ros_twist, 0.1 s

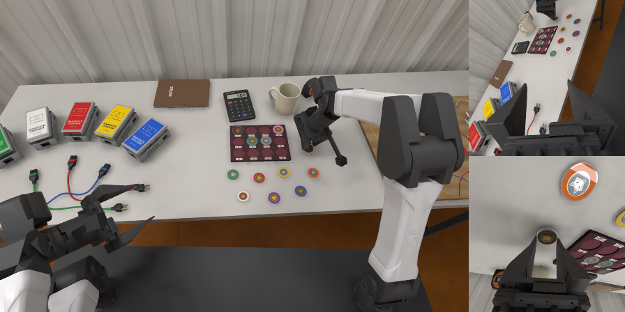R 499 -242 24, 32 11 -94, -34 94 -1, 37. L 221 203 198, 62 -57 -54, -78 -48 -40, 75. Camera 24 1 693, 54 1 -84, 1 -100 0

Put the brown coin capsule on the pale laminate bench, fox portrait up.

right_twist: {linear: {x: -0.001, y: -0.012, z: -0.017}, angular: {x: -0.10, y: 0.24, z: -0.02}}
right_gripper: {position: 0.034}
left_twist: {linear: {x: 0.000, y: 0.000, z: 0.000}, angular: {x: 0.00, y: 0.00, z: 0.00}}
left_gripper: {position: 0.075}
